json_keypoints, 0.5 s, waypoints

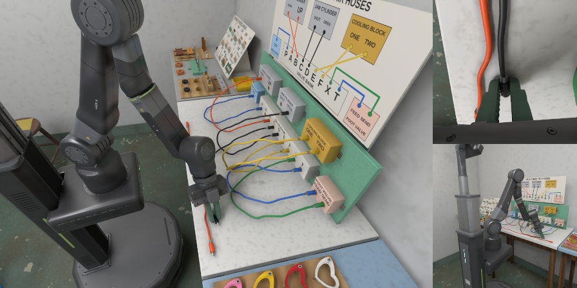R 386 -305 816, 6 -43 -90, 99 14 0, 12. Base. Camera 278 -635 1439, 24 70 -68, 94 -33 0
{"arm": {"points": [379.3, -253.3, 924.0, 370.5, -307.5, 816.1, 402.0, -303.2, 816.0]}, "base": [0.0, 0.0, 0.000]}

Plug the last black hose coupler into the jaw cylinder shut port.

{"arm": {"points": [463.8, -208.4, 1076.5, 474.3, -270.3, 973.8, 493.3, -263.9, 973.8]}, "base": [0.2, 0.0, 0.000]}
